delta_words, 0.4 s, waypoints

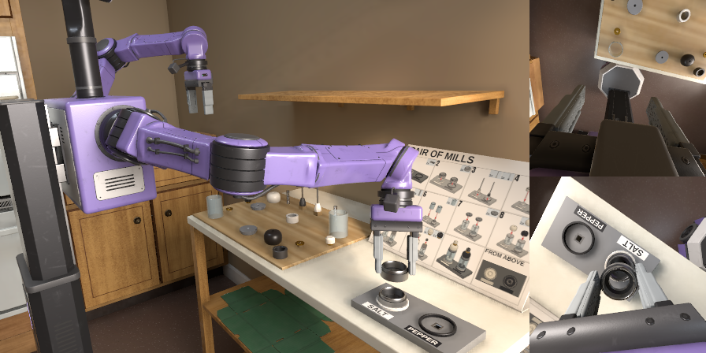R 240 379 718, -6 97 -25, -98 -1 20, 52. L -211 94 1286, 0 100 0, 60 0 -80, 94. Base. Camera 475, -1 24 97, 100 5 0

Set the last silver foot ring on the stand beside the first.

R right 49 down 22 near 85 ccw 15 tipright 1 close 12 L right 0 B500500500
